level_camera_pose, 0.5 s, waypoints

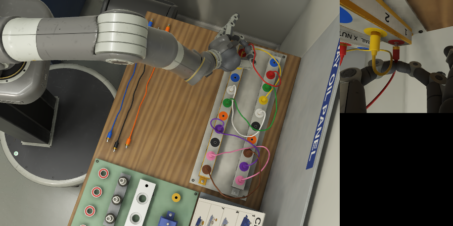R 260 1340 539, 69 55 46, -56 0 83, 0, tips 0 -12 157, 30 100 174, 0 7 161, -30 100 174. Base. Camera 1408, 0 97 23, 100 0 0
R565835385569555546444500583000t500500500i500500500m500500500r500500500 B500500500

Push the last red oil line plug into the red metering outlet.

R563836383569556546444500583000t500503499i500512493m500494496r500511493
